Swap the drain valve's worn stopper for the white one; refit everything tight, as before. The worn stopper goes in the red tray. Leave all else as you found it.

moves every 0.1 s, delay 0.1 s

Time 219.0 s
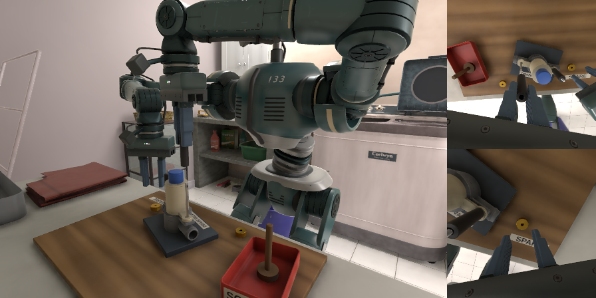C513 R453560402500600500400500504032e420495468 L480522366500600500444500583015e550475338

R499519501500489500500
R500517500500495500500
R500510499
R500503500
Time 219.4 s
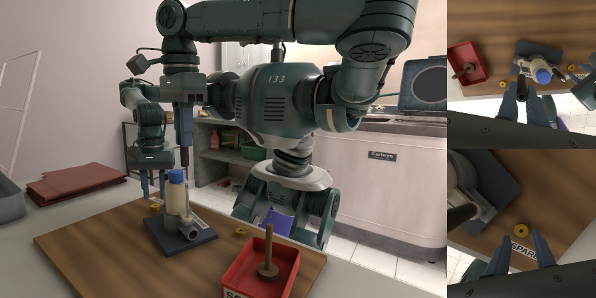C513 R452567402500600500400500494032e420498468 L480522366500600500444500583015e550475338

hold
hold
L500508500
L500516500e501503498
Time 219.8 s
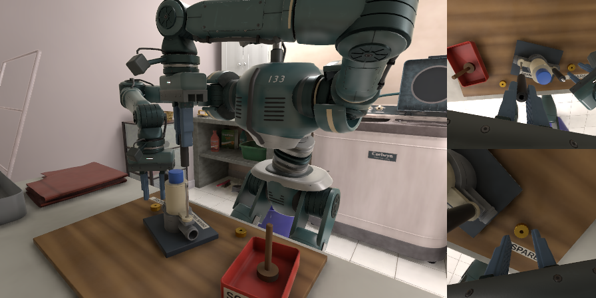C513 R453567403500600500400500494032e420498468 L480522366500600500444500583015e550475338

L501519500
L501517500
L500513500
L500509500
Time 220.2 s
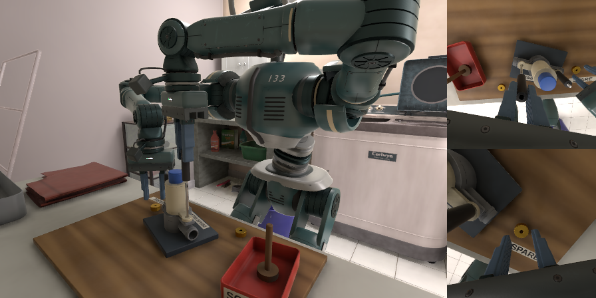C513 R452567402500600500400500494032e420498468 L481530366500600500444500583015e550478337

L500505500
hold
hold
hold
L500506501
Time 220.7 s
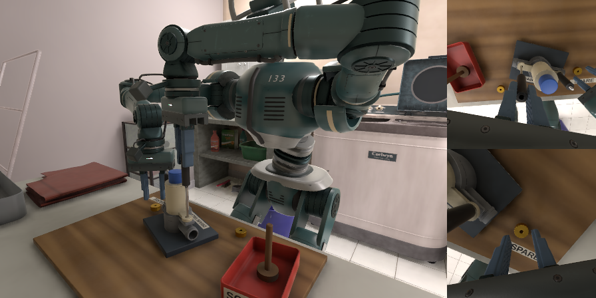C513 R452567403500600500400500494032e420498468 L481532366500600500444500583015e550479336

L500513501
L500521500
L500526500
R500505499 L500527500
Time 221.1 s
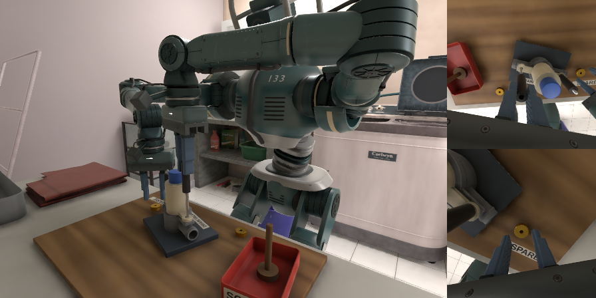C513 R452567402500600500400500494032e420498468 L480537366500600500444500583015e549481336

R500511499 L500526500
R500514500 L500520500
R500514500 L500512500500500500510
R500512500 L500505500
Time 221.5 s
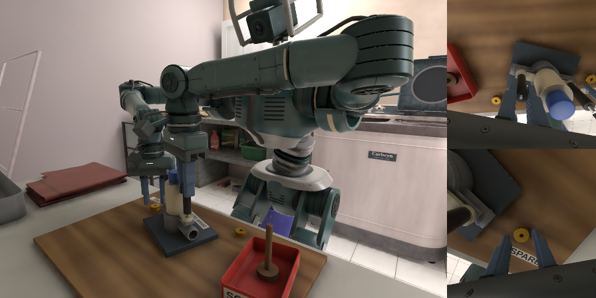C513 R452571402500600500400500494032e420500467 L480548366500600500444500583015e549487335

R500509500 L500502501
hold
hold
R500500500500500500468
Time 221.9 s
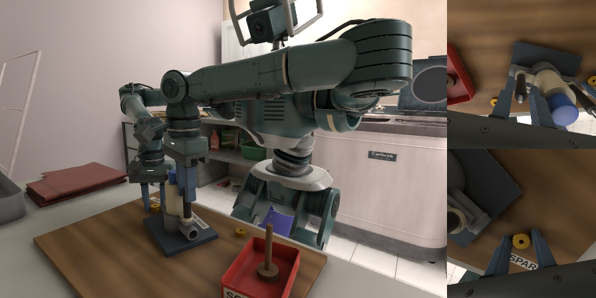C513 R452575402500600500400500494032e421502467 L480550366500600500444500583025e548488335

hold
hold
hold
L500498499
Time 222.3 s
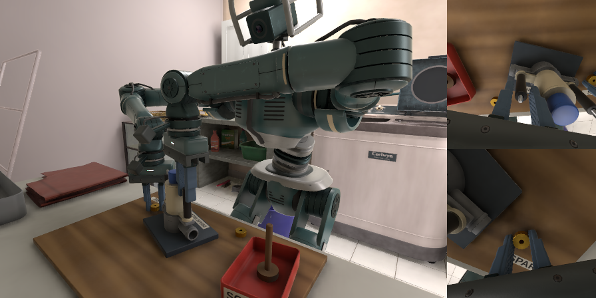C513 R452575402500600500400500494024e421502467 L480549366500600500444500583025e548488335

L500491499
R500499500 L500482500
R500493500 L500472500e502484503
R501484499500501500500e500489501 L501467500500498500500e502488502
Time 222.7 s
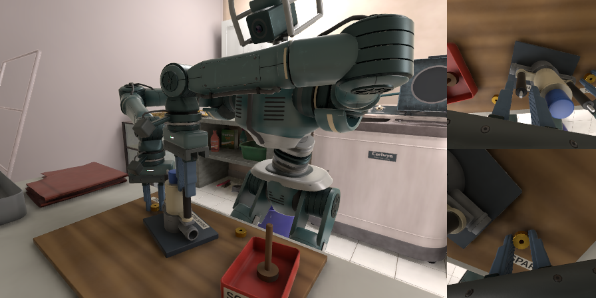C513 R452575402500600500400500494023e421502467 L481545366500600500444500583025e549486335

R502472498500503500500 L509478501500492500500e509487500
R503462497500503500500 L517495502500487500507
R506456494500503500500 L520506503500484500500
R509454490500503500500 L520513503500483500500
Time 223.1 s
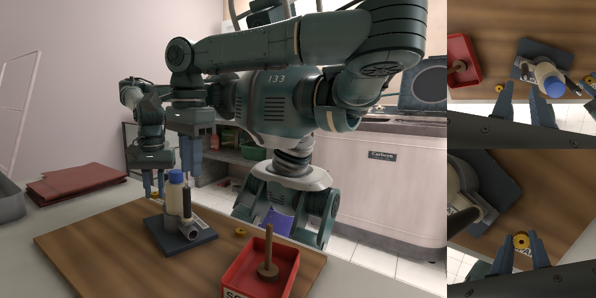C513 R453563401500600500400500497023e421496467 L484536367500600500435500576026e553480335

R512456487500504500500 L520517503500483500500
R514458485500504500500 L520517504500483500500
R517461482500503500500e511477480 L519518503500482499500
R519467480500503500500 L518519503500482499500
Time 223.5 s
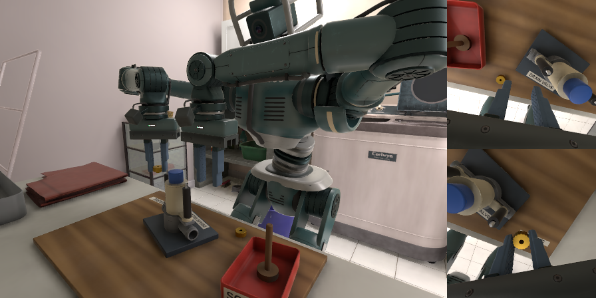C513 R458543396500600500400500503023e423487462 L493543368500600500418500557032e559482332

R516479483 L518520503500483500500
R511490488500502500500 L517519503500483500500
R505496493 L516520502500483500500
L515521502501483500500e510507497
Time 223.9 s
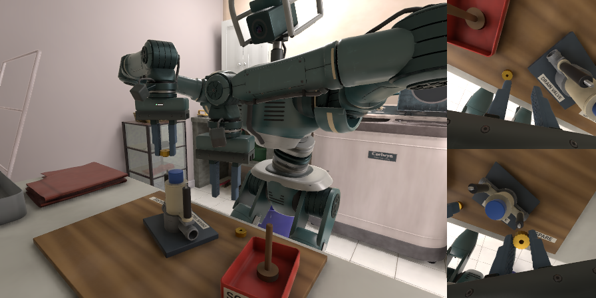C513 R465533388500600500400500506023e428480453 L502553369500600500404500529032e566486330

L514522502501482500500e508506498
L512522503500483500500
L509521502500485500500
L505517501500488500500
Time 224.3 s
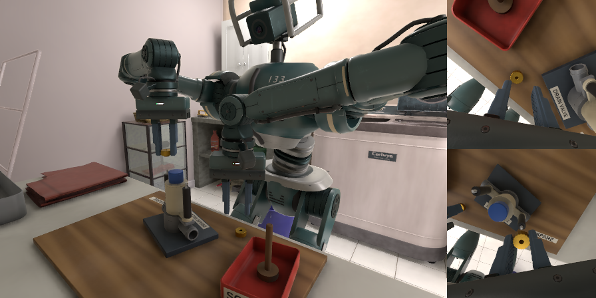C513 R465533388500600500400500507023e428481453 L507562370500600500400500506032e568489329

L502510500500493500500
hold
hold
hold
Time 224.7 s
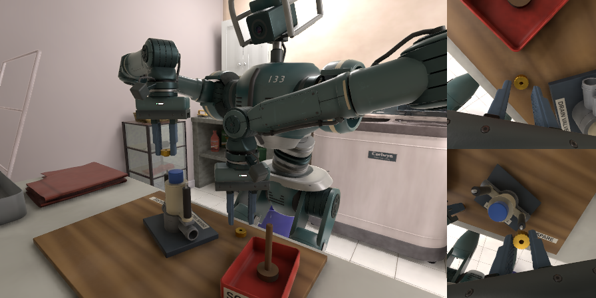C513 R465533388500600500400500507023e428481453 L509567370500600500400500494032e568491329

R500508500
R500516500
R500518500
R500516500
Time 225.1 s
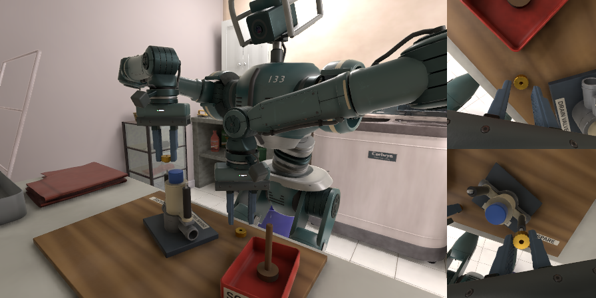C513 R465538388500600500400500507023e428482452 L509566370500600500400500494032e568491329

R501513500
R500508500
R500504500
hold
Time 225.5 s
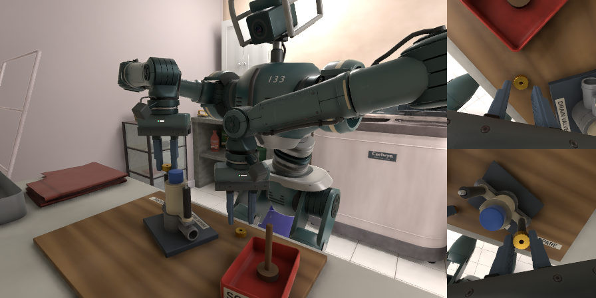C513 R465542388500600500400500507023e427485452 L509566370500600500400500495032e568491329

hold
hold
R500503500
R500505500500503500500
R500504500500523499500
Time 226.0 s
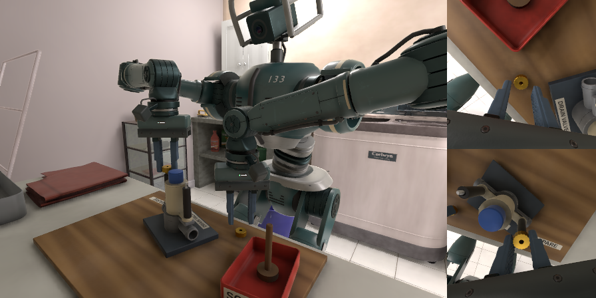C513 R465543388500600500400500508023e427486452 L509566370500600500400500495032e568491329

R500503500500544499500e501495500
R500503500500552499500
R500503500500554499500
R500503500500555499500e501493502
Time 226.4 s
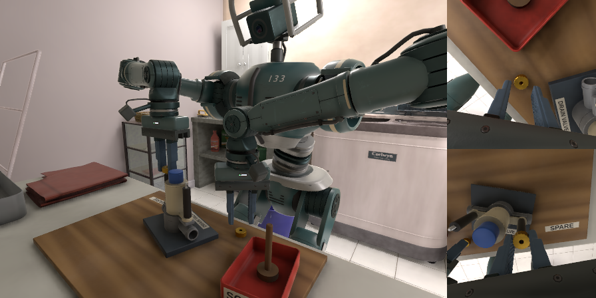C513 R465543388500600500424500565023e428484452 L509566370500600500400500495032e568491329

R500503500500555499500
R500503500500554499500
R500503500500554499500
R500503500499555499500
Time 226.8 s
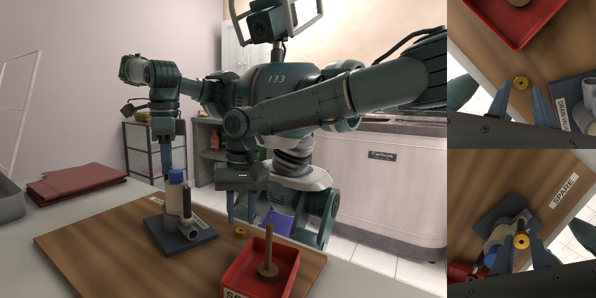C513 R465543388499600500496499600023e429481452 L509566370500600500400500495032e568491329

R500503500499555499500e502491502
R499503500499555499500
R499503500499555499500
R499503500499555499500
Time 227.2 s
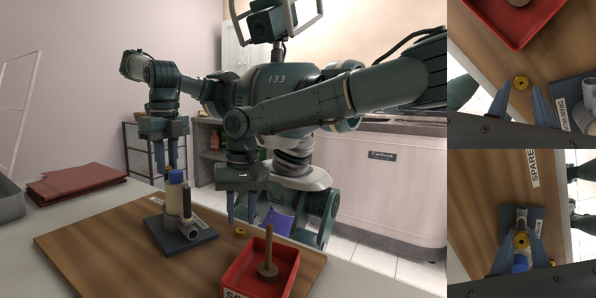C513 R465543388500600501571500570023e430477452 L509566370500600500400500495032e568491329

R499503500499555499500
R499502500499555500500e504489501
R499502500499555500500
R499502500499554500500
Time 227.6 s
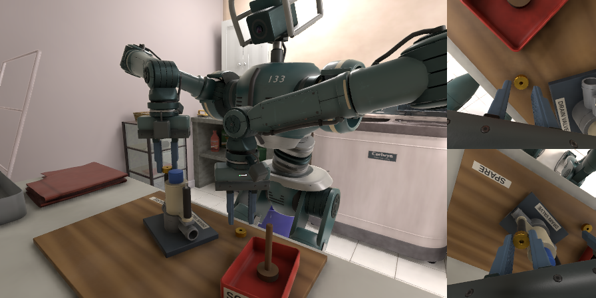C513 R465543388500600501599500484023e432472452 L509566370500600500400500495032e568491329

R499502500499554500500
R499502500499555500500e505488501
R499502500499555500500
R499502500499554500500
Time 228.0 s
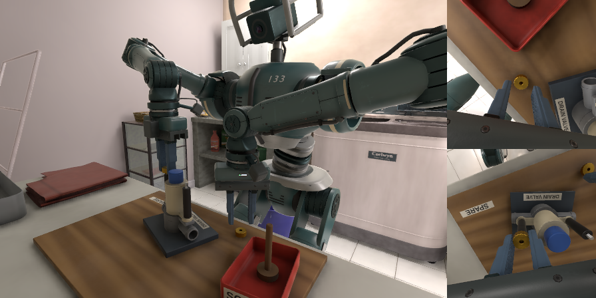C513 R466543388500600501564501423023e433469452 L509566370500600500400500495032e568491329

R499502500499555500500
R499502500499555500500e509486500
R499502500499555500500
R498502500499555500500
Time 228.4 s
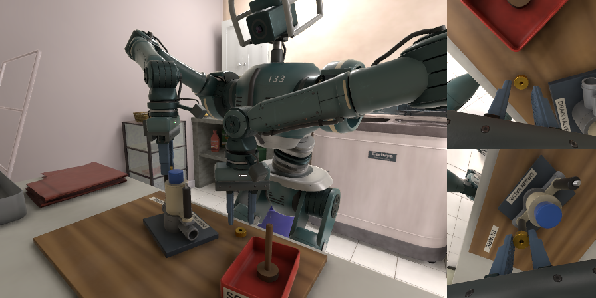C513 R466543388500600501477501403023e438462452 L509566370500600500400500495032e568491329

R498502500499551500510
R498502500499532500508
hold
hold
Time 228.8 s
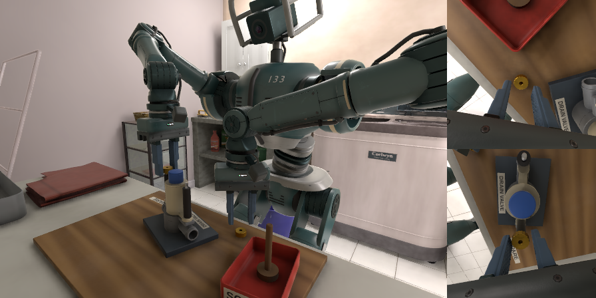C513 R465544388501600500434500425031e440459452 L509566370500600500400500495032e568491329

hold
hold
R500500500500477501500
R501500500500454501500
R500500500501447500500
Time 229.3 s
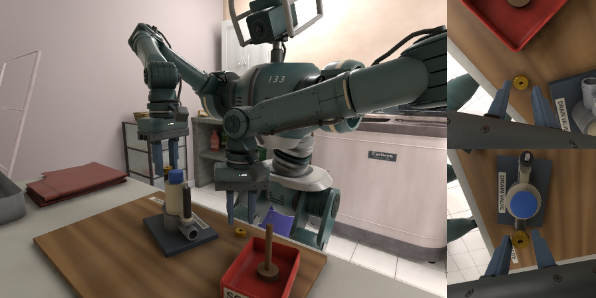C513 R465544388500600500445500417031e439460452 L509566370500600500400500495032e568491329

R500500500501446500500
R500500500500446500500e493510501
R501500500500446500500
R500500500500446500500
